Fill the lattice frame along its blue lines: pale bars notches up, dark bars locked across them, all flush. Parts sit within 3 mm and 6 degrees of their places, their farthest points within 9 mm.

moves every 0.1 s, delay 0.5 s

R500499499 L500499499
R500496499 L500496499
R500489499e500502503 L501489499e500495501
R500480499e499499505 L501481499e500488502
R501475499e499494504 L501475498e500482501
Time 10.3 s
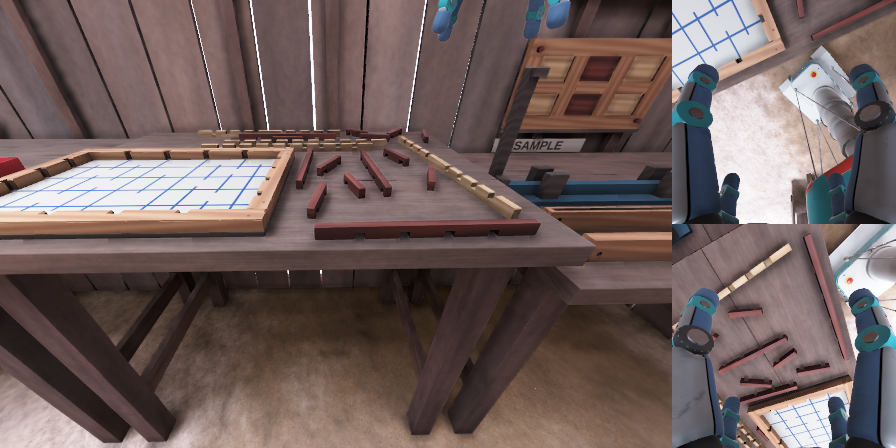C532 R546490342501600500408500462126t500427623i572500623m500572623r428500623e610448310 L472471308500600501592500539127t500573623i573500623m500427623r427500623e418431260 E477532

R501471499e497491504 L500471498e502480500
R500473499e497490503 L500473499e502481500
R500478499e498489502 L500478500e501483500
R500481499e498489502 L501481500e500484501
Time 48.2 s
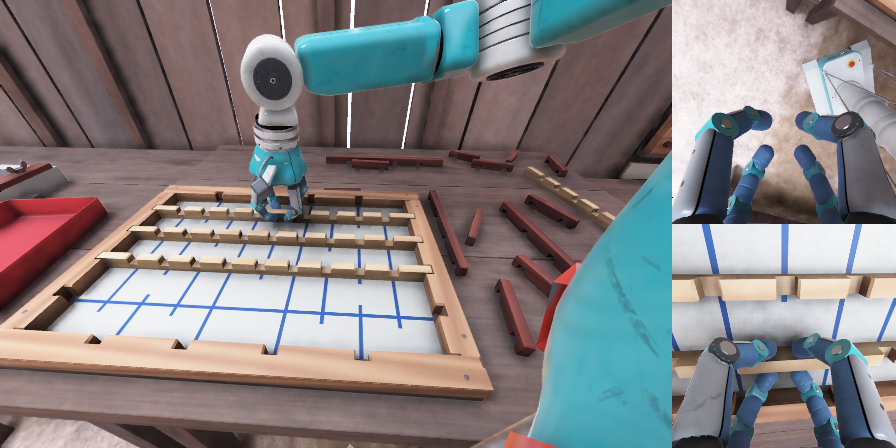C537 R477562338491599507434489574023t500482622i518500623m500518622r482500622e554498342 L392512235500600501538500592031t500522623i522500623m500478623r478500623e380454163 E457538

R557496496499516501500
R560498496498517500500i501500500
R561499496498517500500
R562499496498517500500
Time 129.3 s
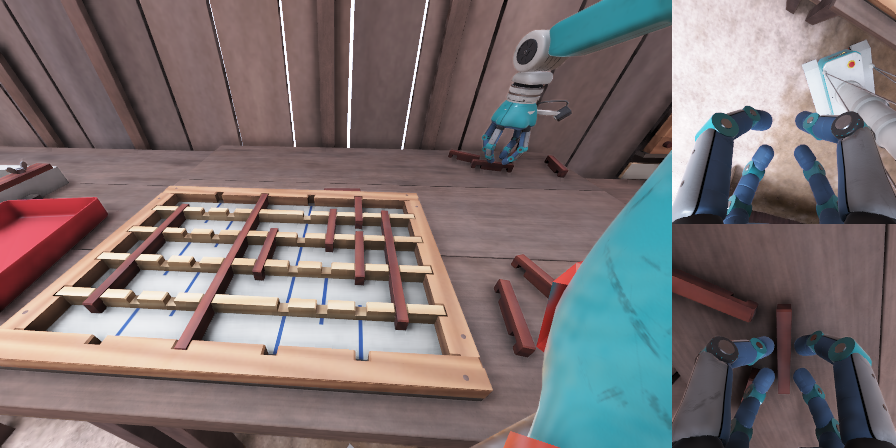C537 R601563396500600500411500455026t500481623i520500623m500520623r480500623e608481329 L392513235500600501538500592031t500522623i522500623m500478623r478500623e380454163 E457538

R501499500t500515490i479500487m500478486r522500486
R501495500t500523485i470500477m500469477r531500476
R500489499t500517490i476500483m500474483r526500481
R500481499t500517489i475500482m500473481r527500480
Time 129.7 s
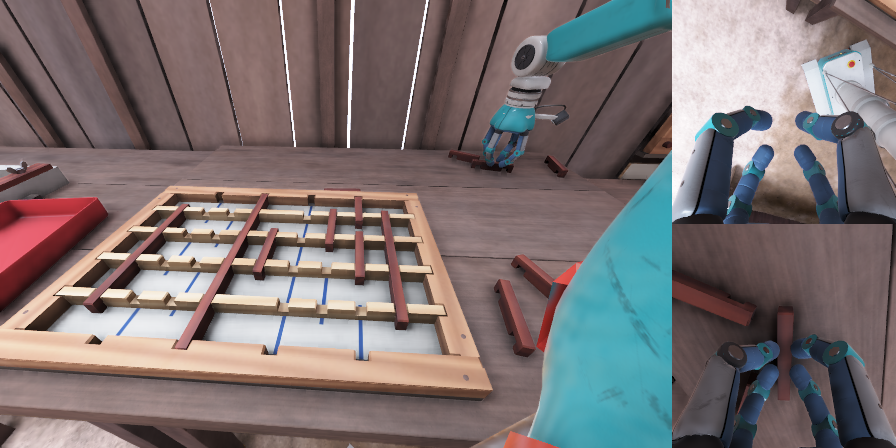C537 R601564396500600500411500455018t500485624i516500624m500516624r485500624e608482329 L392513235500600501538500592031t500522623i522500623m500478623r478500623e380454163 E457538

R499476499t500518488i474500481m500472480r528500479
R493476496500502501500t500519487i473500480m500471479r529500478
R484479493500504501500t500520487i472500479m500471478r530500477
R470484487500507500500t500520486i471500478m500470477r531500476
R458489481499511500500t500521485i470500476m500469475r532500474
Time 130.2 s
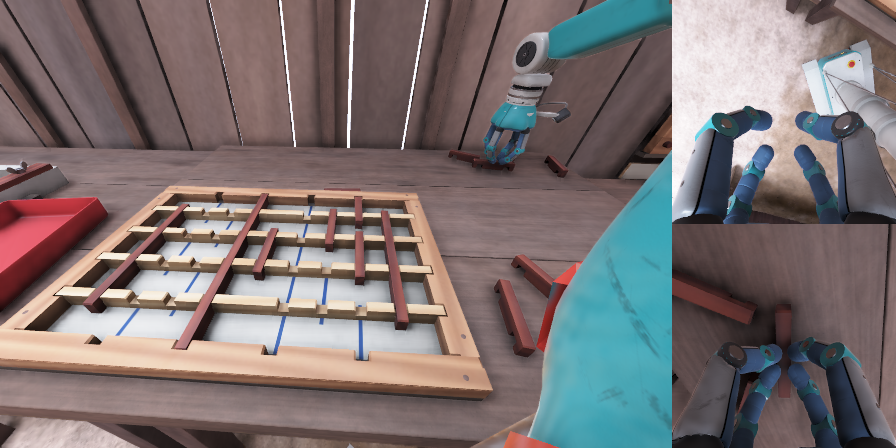C537 R601562396500600500411500455012t500488622i514500622m500514622r487500623e609480329 L392513235500600501538500592031t500522623i522500623m500478623r478500623e380454163 E457538

R449494477499513500500
R445498475500514501500t500522484i469500475m500467474r533500473
R444499474500515501500
R444499475500515501500
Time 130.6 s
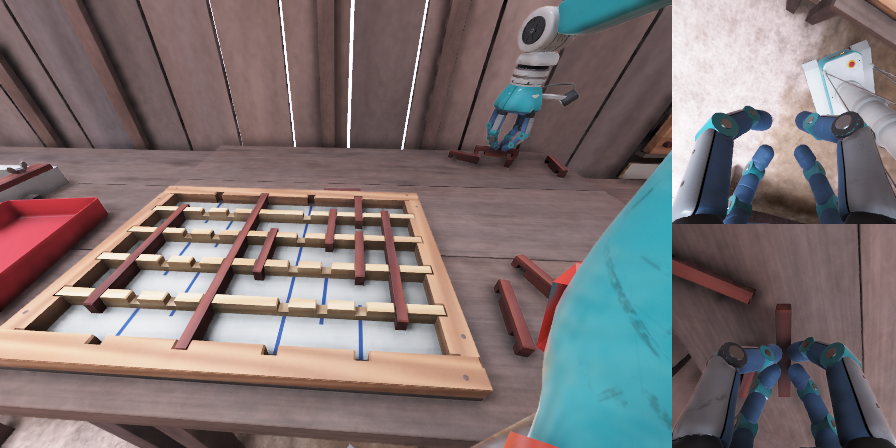C537 R596552394500600500409500458012t500488622i514500622m500514622r487500623e611471327 L392513235500600501538500592031t500522623i522500623m500478623r478500623e380454163 E457538

R444499475500515500500
R443500475499515500500
R443499475499515501500
R444499475500515501500
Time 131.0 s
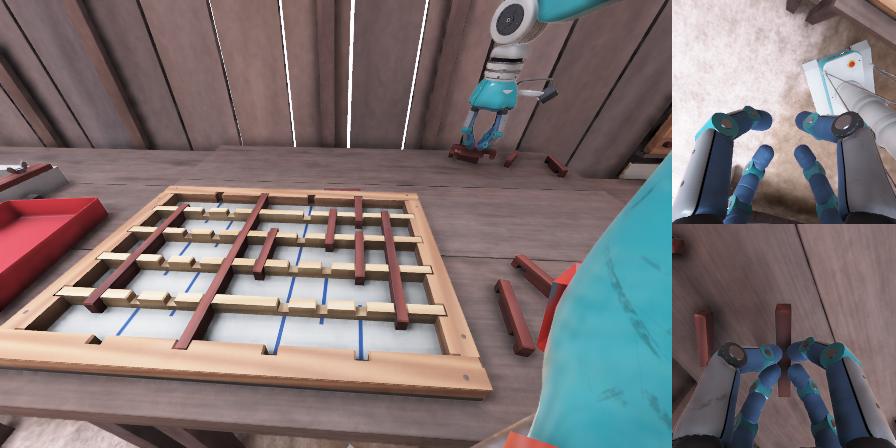C537 R577550385500600500403500474012t500488622i514500622m500514622r487500623e611468328 L392513235500600501538500592031t500522623i522500623m500478623r478500623e380454163 E457538

R444499475500515501500e473523514
R443499474500516501500e467523515
R443499475500516500500
R444499475500515500500
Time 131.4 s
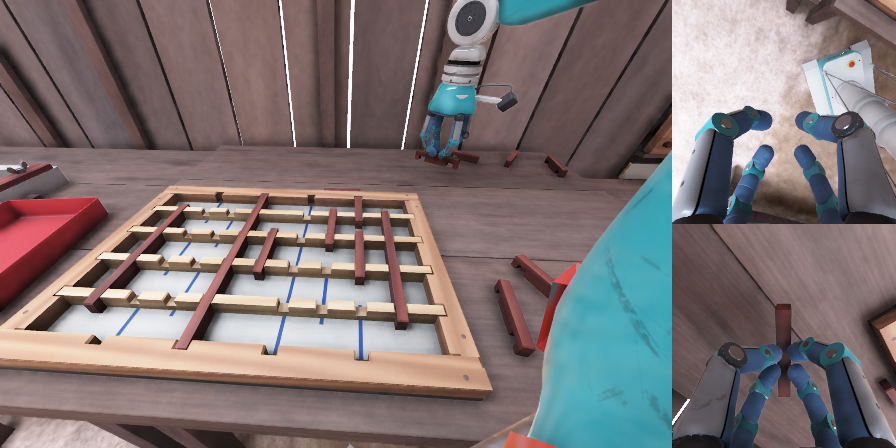C537 R553550375500600500400500495012t500488622i514500622m500514622r487500623e606474331 L392513235500600501538500592031t500522623i522500623m500478623r478500623e380454163 E457538

R444499475500515500500
R444499475500515501500
R443499475499515501500
R443499475499515500500
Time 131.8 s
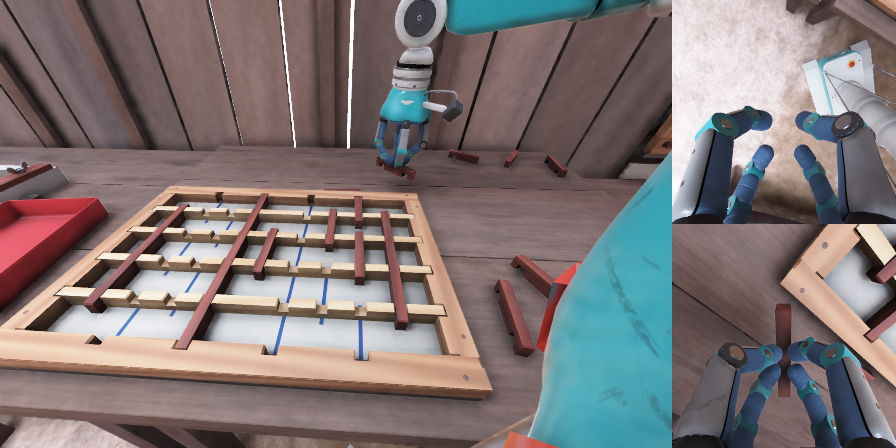C537 R528550364500600500401500517012t500488622i514500622m500514622r487500623e595484337 L392513235500600501538500592031t500522623i522500623m500478623r478500623e380454163 E457538

R443499475500515500500
R444500475501515501500
R444502475500514501500
R445503476500514500500
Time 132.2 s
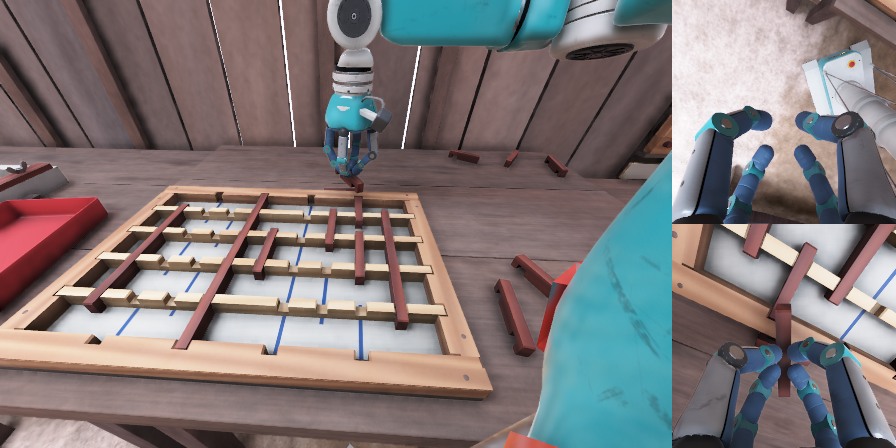C537 R504550354500600500408500538012t500488622i514500622m500514622r487500623e576495342 L392513235500600501538500592031t500522623i522500623m500478623r478500623e380454163 E457538

R451504478500513500500
R460504482500511501500
R473503488500507501500
R484502492500504501500
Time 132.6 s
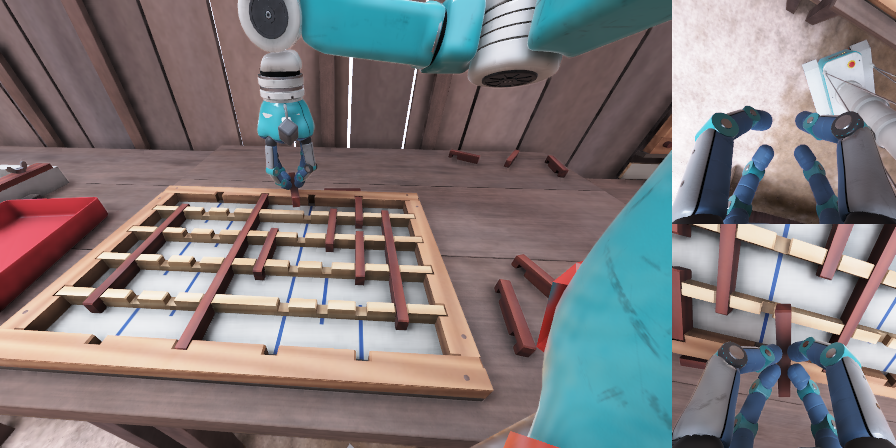C537 R479550343500600500418500558012t500488622i514500622m500514622r487500623e552501341 L392513235500600501538500592031t500522623i522500623m500478623r478500623e380454163 E457538

R493500496
R498499498
R501499500501500500500
R501499500
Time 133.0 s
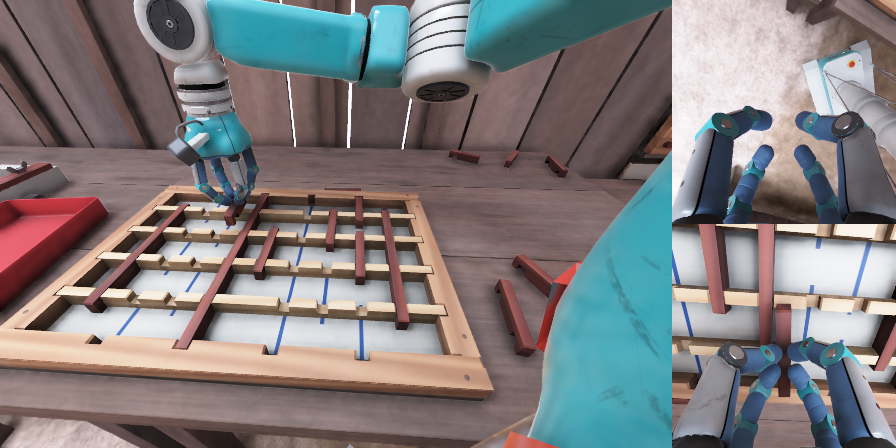C537 R458552334500600500430500572012t500488622i514500622m500514622r487500623e531504335 L392513235500600501538500592031t500522623i522500623m500478623r478500623e380454163 E457538

hold
hold
R500501498500501499500
R500504498500502498500
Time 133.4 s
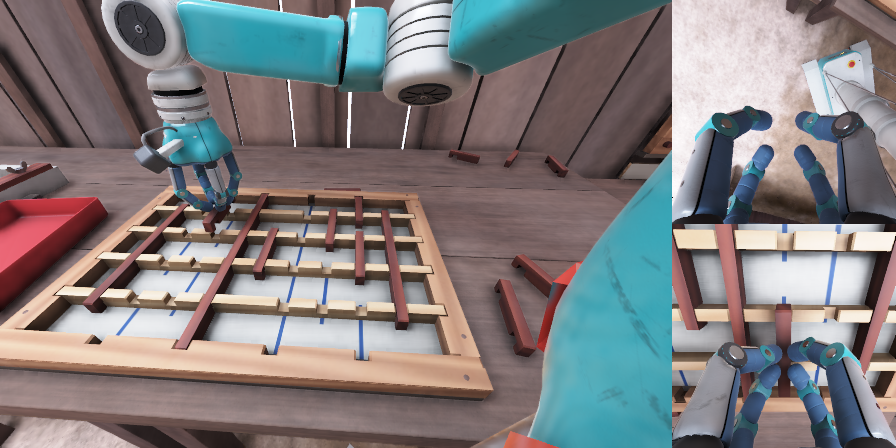C537 R453553332500600500433500574012t500488622i514500622m500514622r487500623e527504332 L392513235500600501538500592031t500522623i522500623m500478623r478500623e380454163 E457538

R500508498500502498500
R500510499
R501510499
R501509500
R501511500
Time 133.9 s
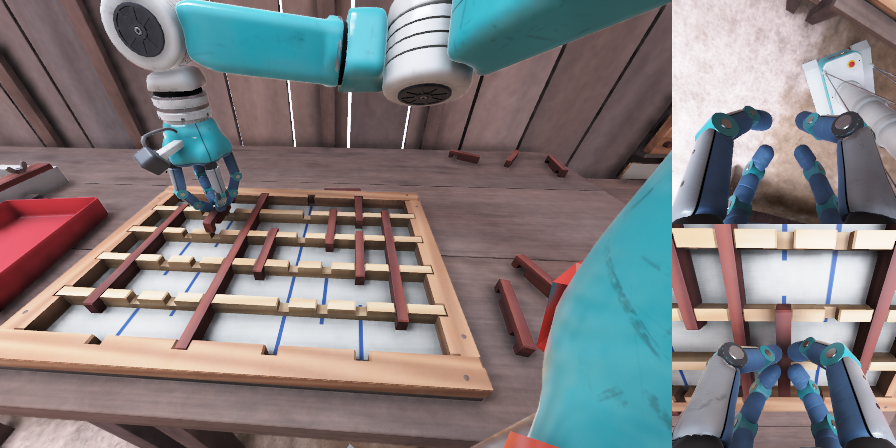C537 R453554331501600500434500575012t500488622i514500622m500514622r487500623e526504332 L392513235500600501538500592031t500522623i522500623m500478623r478500623e380454163 E457538

R500512500
R500509499
hold
hold
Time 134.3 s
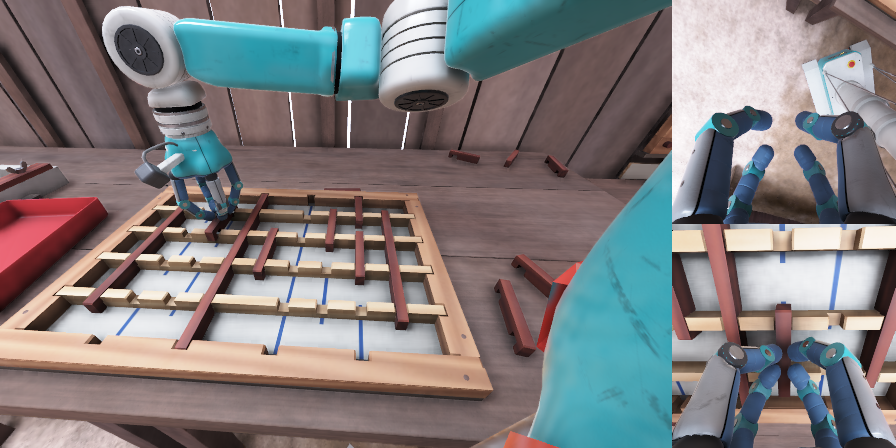C537 R453558331502600500435501576012t500488622i514500622m500514622r487500623e525505331 L392513235500600501538500592031t500522623i522500623m500478623r478500623e380454163 E457538

R501503500m500468474
R501500499t500515490i476500484m500475483r525500482
R501499499t500502498i493500495m500492495r508500494
R501499499500500500500t500492501i506500500m500505500r494500499
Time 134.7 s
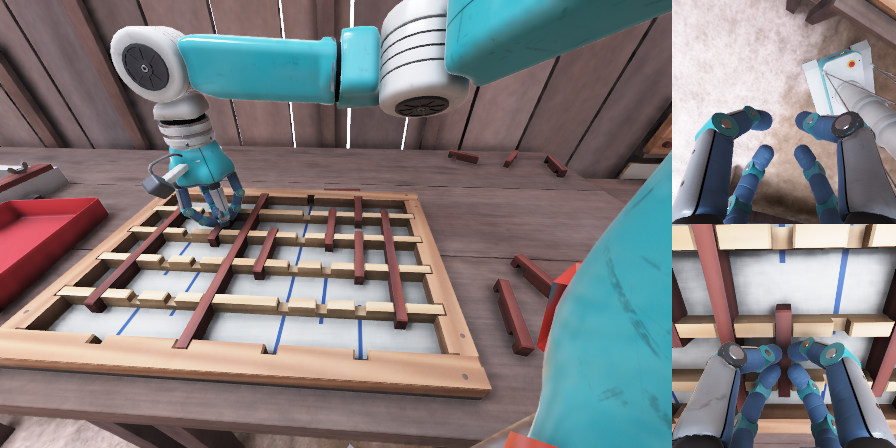C537 R453561332502600501435501576012t500488622i514500622m500514622r487500623e525507330 L392513235500600501538500592031t500522623i522500623m500478623r478500623e379454163 E457538

Rt500490502i508500501m500508501r492500500
Rt500489502i509500502m500509501r491500501
Rt500496501i505500501m500505501r495500501
hold
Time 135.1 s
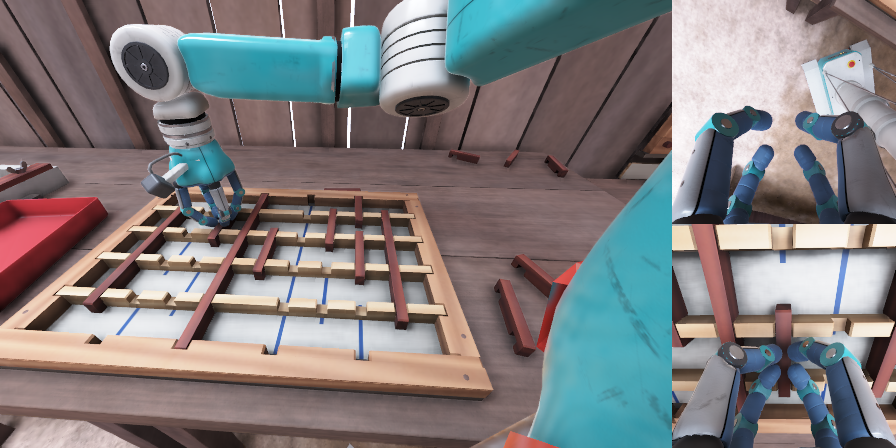C537 R453560331502600501435501576012t500488622i514500622m500514622r487500623e525506330 L392513235500600500538500592031t500522623i522500623m500478623r478500623e380454163 E457538

R500497500
R500494500
R500489500
R501483499
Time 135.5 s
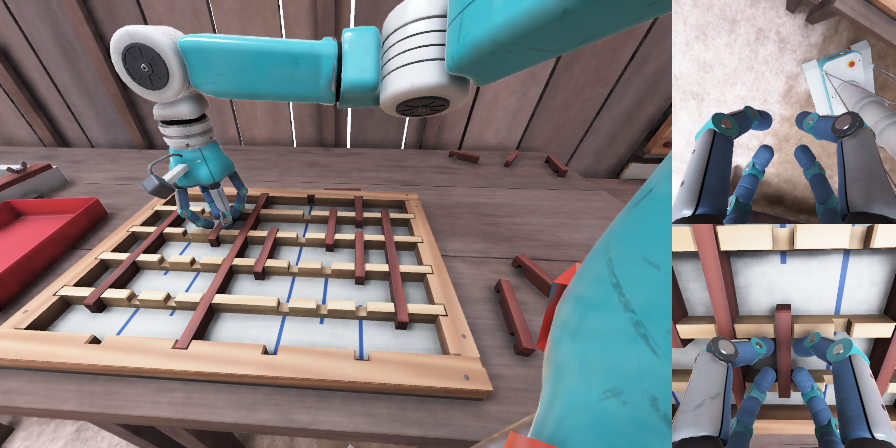C537 R453561331502600501435501576029t500479623i521500623m500521623r479500623e525507330 L392513235500600501538500592031t500522623i522500623m500478623r478500623e380454163 E457538

R505483501500502500500t500499500i501500500m500501500r499500500e503491507
R511489505500505500500e510495508
R522496512500509500500
R535499519501515500500
R545498525501520500500
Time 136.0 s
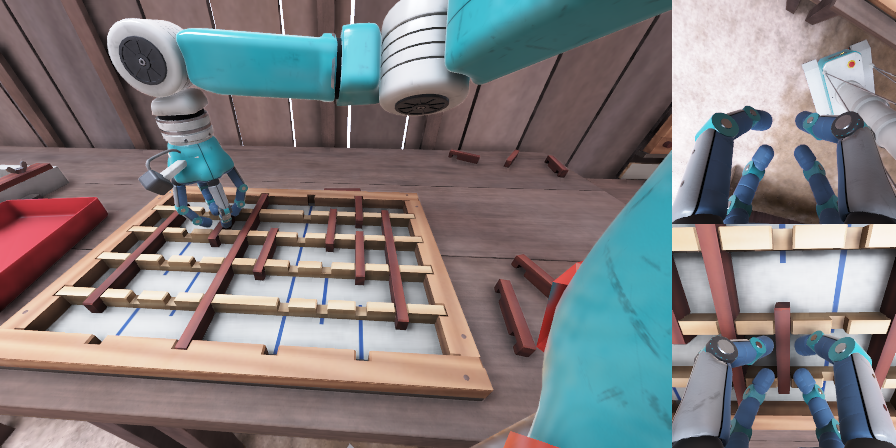C537 R453559331502600500435501576030t500479623i521500623m500522623r479500623e525506330 L392513235500600501538500592031t500522623i522500623m500478623r478500623e380454163 E457538

R550498527501522500500
R553499529501523500500
R553499529501524500500
R553498529501524500500
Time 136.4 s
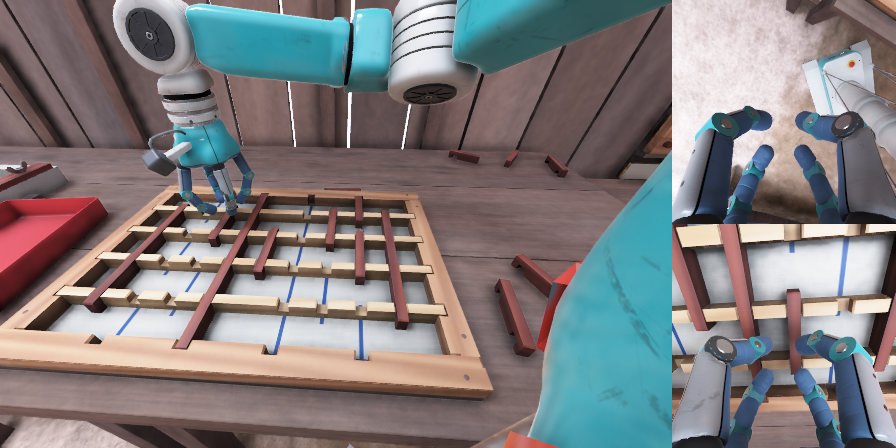C537 R460554335502600501443501582031t500478623i522500623m500522623r478500623e534505335 L392513235500600501538500592031t500522623i522500623m500478623r478500623e380454163 E457538

R553498529501524500500
R553499530501524500500
R553499530501523500500
R553499529501523501500e542488496
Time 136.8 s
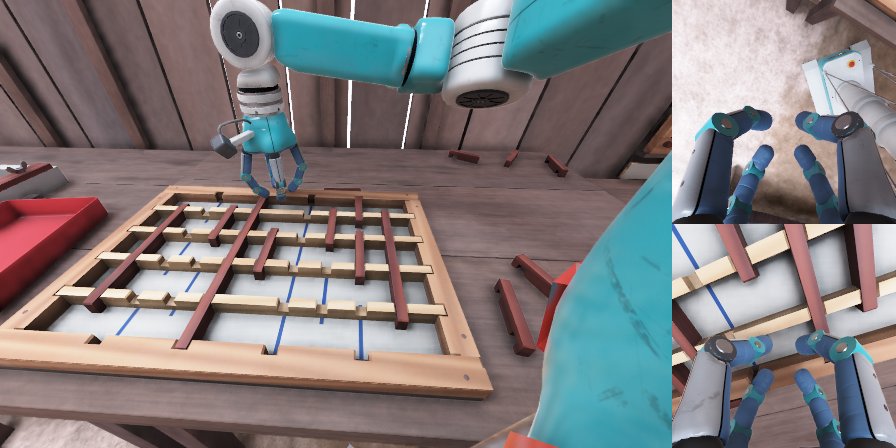C537 R478554346502600501469499595031t500478623i522500623m500522623r478500623e549506338 L392513235500600501538500592031t500522623i522500623m500478623r478500623e380454163 E457538

R553498529501524501500
R553498530501524501500
R552499530501523501500
R553498530501524500500
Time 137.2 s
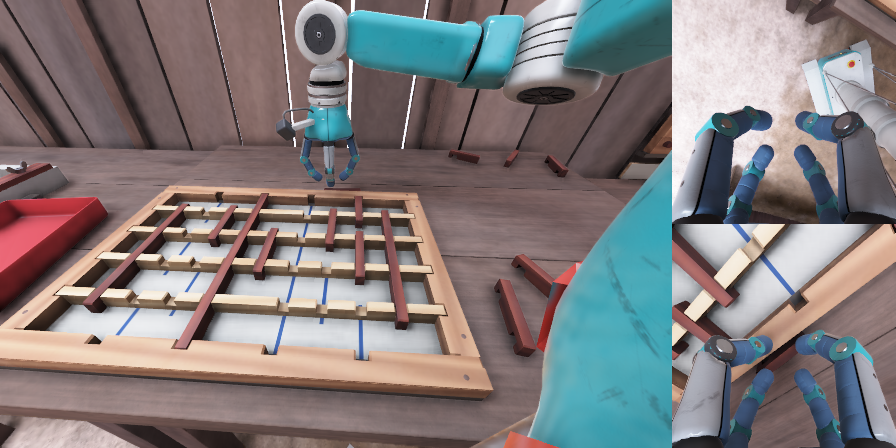C537 R504554360503600502509498600031t500478623i522500623m500522623r478500623e574504338 L392513235500600501538500592031t500522623i522500623m500478623r478500623e380454163 E457538

R553498529502524500500
R553498529502524501500
R553499530502523501500
R553499530501523501500
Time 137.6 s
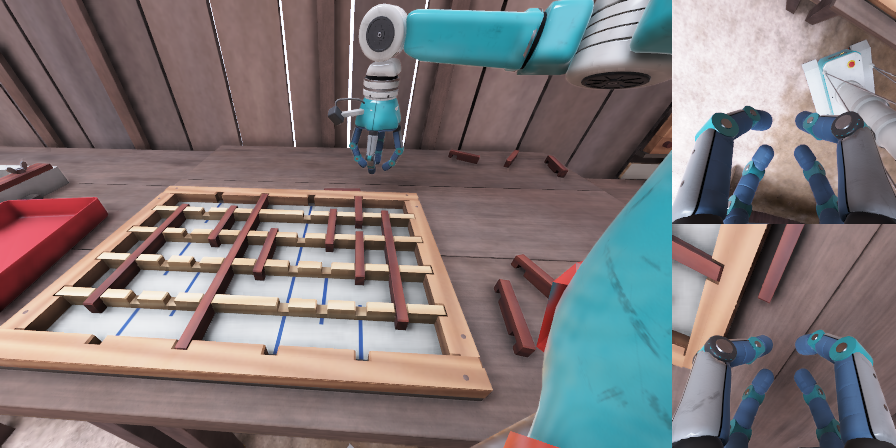C537 R526554373502600502543497590031t500478623i522500623m500522623r478500623e590499335 L392513235500600501538500592031t500522623i522500623m500478623r478500623e380454163 E457538

R553499530501524501500
R553500530502524501500
R553501530502523502500
R550503528502522502500
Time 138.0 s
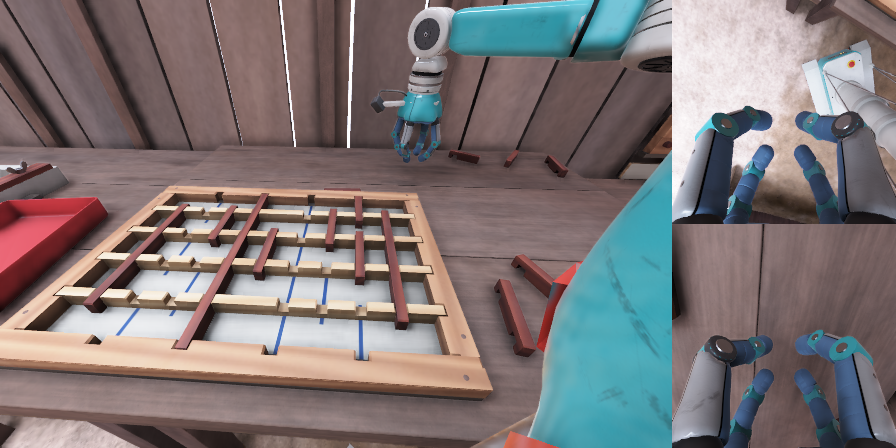C537 R549554386502600503572496570031t500478623i522500623m500522623r478500623e599494332 L392513235500600501538500592031t500522623i522500623m500478623r478500623e380454163 E457538

R543504524502519501500
R532504518501515500500
R521503512501509500500
R512501506501505500500
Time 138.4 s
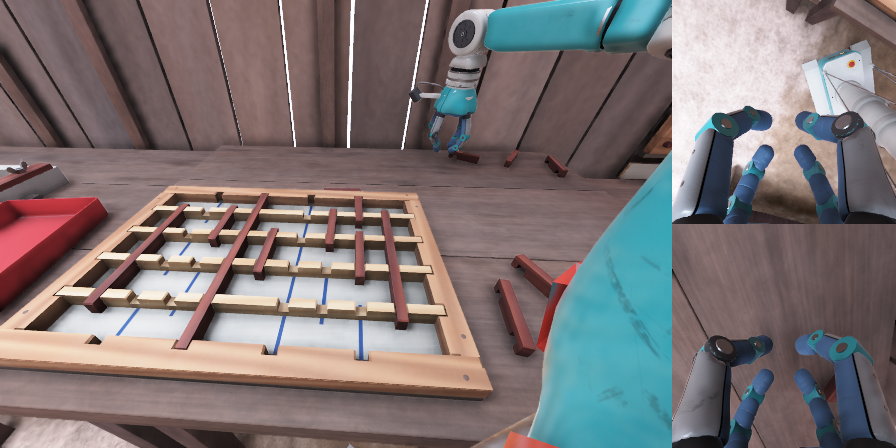C537 R569555398502600504590497544031t500478623i522500623m500522623r478500623e601493331 L392513235500600501538500592031t500522623i522500623m500478623r478500623e380454163 E457538

hold
hold
hold
R498498501
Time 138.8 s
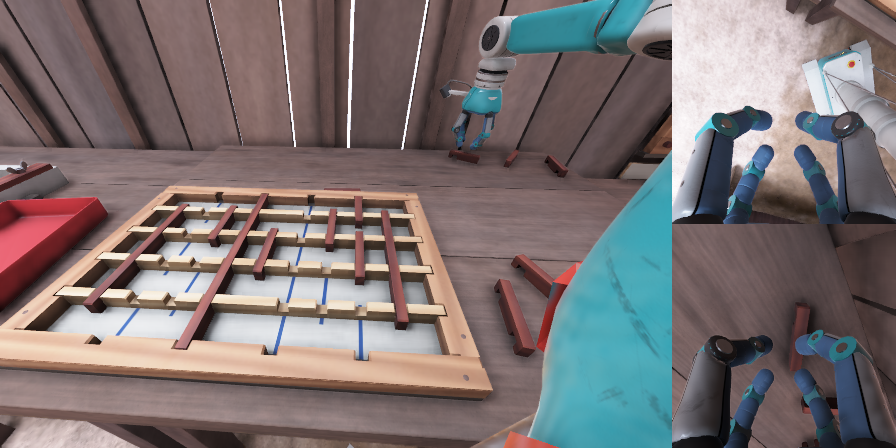C537 R588557408501600505599498516031t500478623i522500623m500522623r478500623e595493335 L392513235500600501538500592031t500522623i522500623m500478623r478500623e380454163 E457538

R496498502500501500500
R496504502
R498510501
R499512500
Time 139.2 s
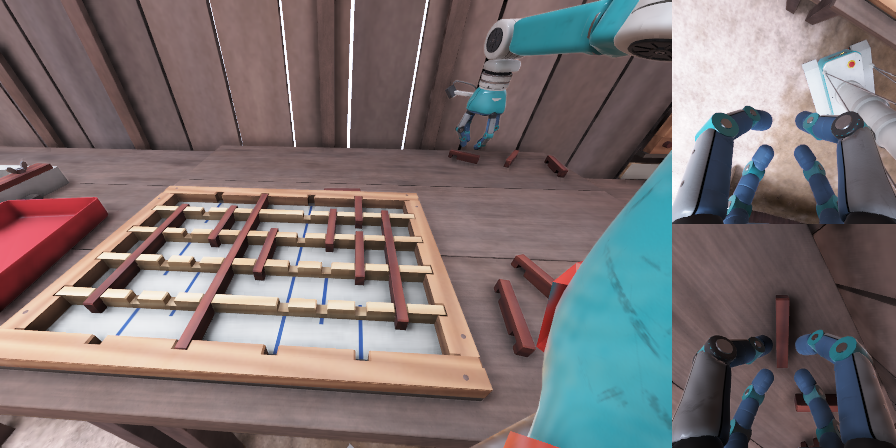C537 R590557410501600506599498513031t500478623i522500623m500522623r478500623e595493335 L392513235500600501538500592031t500522623i522500623m500478623r478500623e380454163 E457538

R501511500t500504500i497500500m500496500r503500500
R500507500t500505500i496500500m500495500r504500500
R500504500t500505500i496500500
Rt500505500i496500500m500495500r504500500
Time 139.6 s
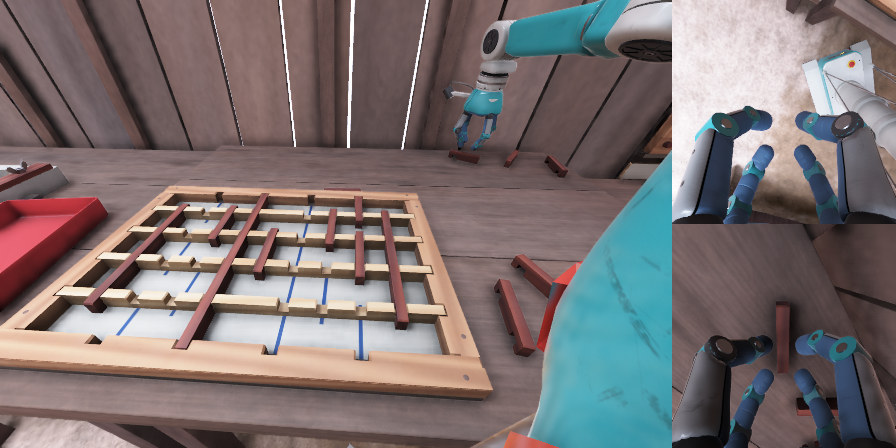C537 R588559410501600505599498512031t500478623i522500623m500522623r478500623e593493336 L392513235500600501538500592031t500522623i522500623m500478623r478500623e380454163 E457538

Rt500505500i496500500m500495500r504500500
Rt500505500i496500500m500495500r504500500
Rt500505500i495500500m500495500r504500500
R501498499t500505500i495500500m500494500r505500500
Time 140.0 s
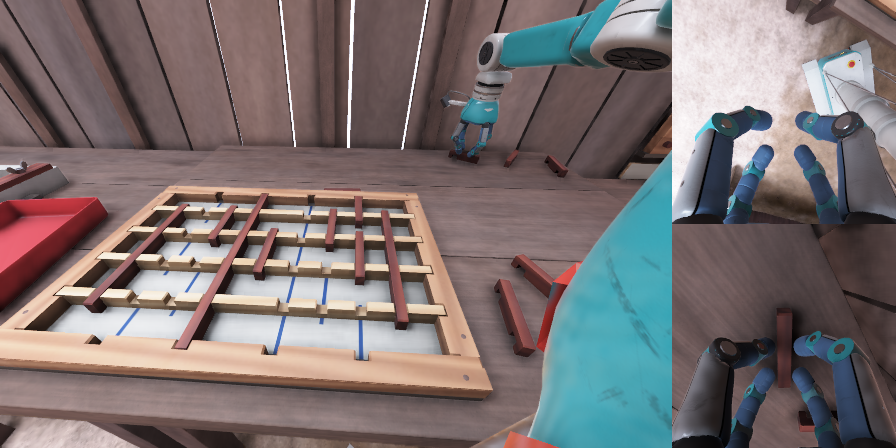C537 R588563411501600505599498512024t500482623i520500623m500519623r480500623e590495336 L392513235500600501538500592031t500522623i522500623m500478623r478500623e380454163 E457538

R501494499t500500499i497500500m500500499r505500500
R500489499t500499499i500500499r505500500
R500481500t500506497i492500496m500491496r507500496
R499475499500499500500t500516492i479500487m500477487r521500487
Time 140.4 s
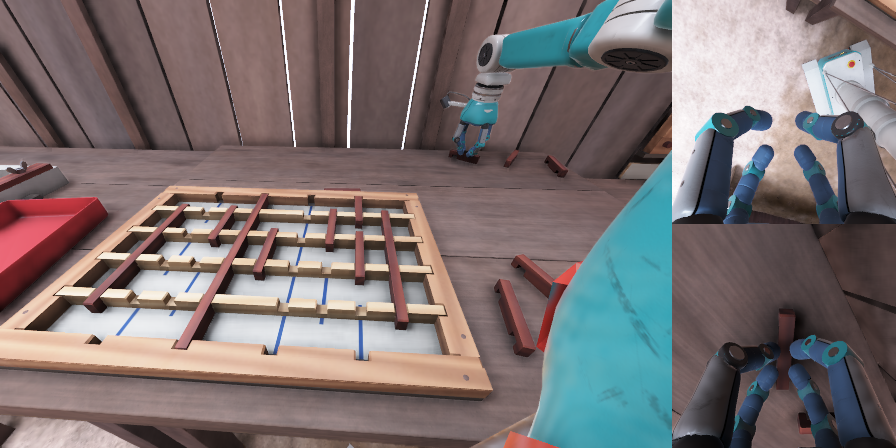C537 R588564411501600506599498512014t500487624i515500623m500515624r484500623e590495337 L392513235500600501538500592031t500522623i522500623m500478623r478500623e380454163 E457538

R493475496500497500500t500524485i469500477m500465475r531500475
R484479492500493500500t500521484i472500476m500461468r533500471e514490496
R470485486500487500500t500519485i474500478r528500476
R459490481500482500500r525500479
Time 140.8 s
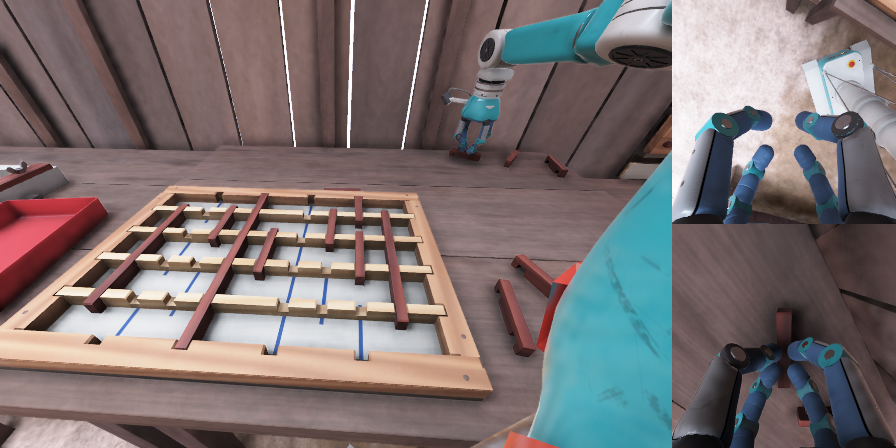C537 R588561410501600506599498512013t500488623i514500623m500514623r487500624e591495336 L392513235500600501538500592031t500522623i522500623m500478623r478500623e380454163 E457538

R450495477500479500500
R446498476500477500500t500516487i477500481m500464470r522500482
R444500475499476500500t500511493i485500490m500471480r515500490
R443499475499475501500t500504497i494500496m500480488r506500496
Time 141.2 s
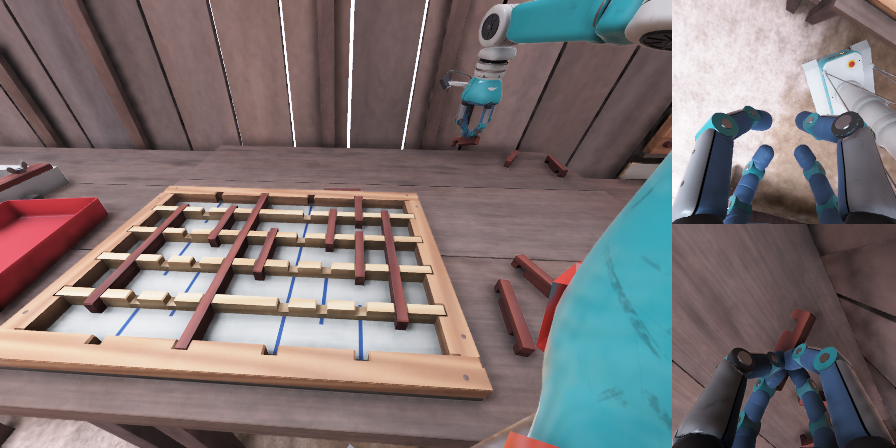C537 R581551408501600506597498523005t500496620i505500619m500514625r494500619e598490334 L392513235500600501538500592031t500522623i522500623m500478623r478500623e380454163 E457538

R444499475499476500500t500497501i504500502m500490495r496500502
R445499475500476500500t500497501i505500502m500491495r495500502
R445499475500476500500
R445499475500476501500
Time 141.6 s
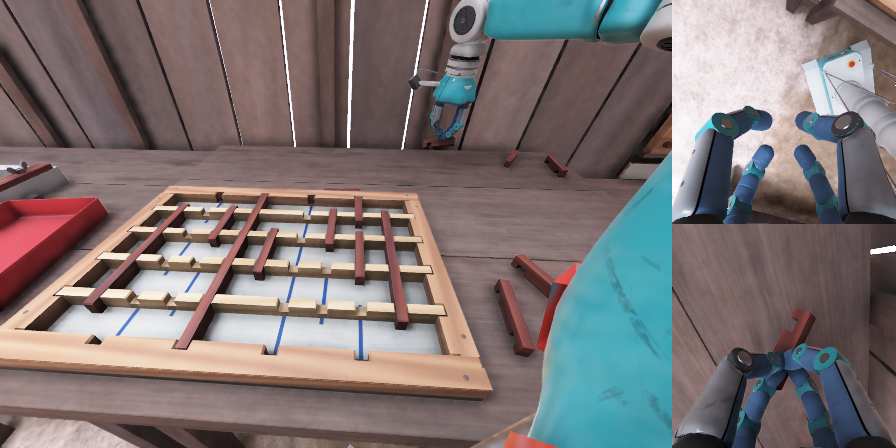C537 R562550399499600506587497549005t500496620i505500619m500514625r494500619e599491333 L392513235500600501538500592031t500522623i522500623m500478623r478500623e380454163 E457538

R444499475500476500500t500509494i487500492m500478487r514500492
R444499475500476500500t500518487i475500481m500467475r528500480
R444499475500476500500t500520484i472500476m500464469r534500473e464506508
R445499476499476500500t500512491i481500486m500471478r530500480e462504507
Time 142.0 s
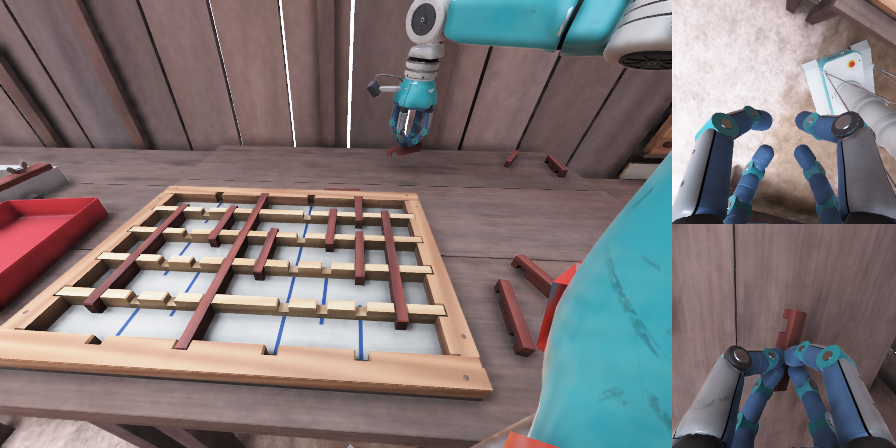C537 R538550388497600505563498577009t500492621i510500621m500515625r489500621e593495335 L392513235500600501538500592031t500522623i522500623m500478623r478500623e380454163 E457538

R445498476500476500500t500505497i489500494m500486491r523500487
R445499475500476500500t500499501i499500500m500496498r514500494
R444499475500476500500t500495502i504500503m500502501r507500497
R444499476500476501500i504500502
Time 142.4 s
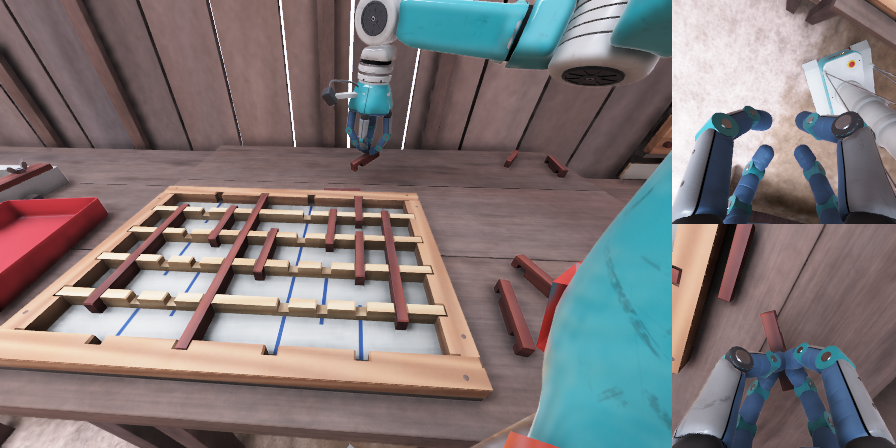C537 R510550376495600504528498596000t500497618i507500619m500505620r484500624e577500339 L392513235500600501538500592031t500522623i522500623m500478623r478500623e380454163 E457538

R445499476500476501500i502500501r508500496
R445499475500476500500t500504498i495500497m500495497r514500493
R444501475500476500500t500514492i481500487m500483488r527500483
R445503476500477500500t500521485i471500475m500473476r537500470
